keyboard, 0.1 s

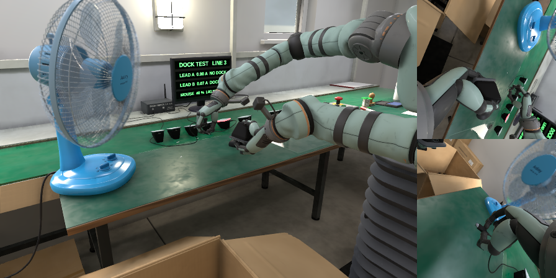R -16 283 844, -15 98 -12, -78 -19 -59, 2, tips 15 28 90, 17 48 91, 5 38 52. L 84 223 681, -36 -5 93, 30 -95 6, 38, tips 11 -15 104, 17 -65 105, 4 -65 105. Camera 1118, 0 33 94, 100 1 0

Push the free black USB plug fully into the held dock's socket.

R> d5 r11 s20 k1 q1 j2 x2 L> x15
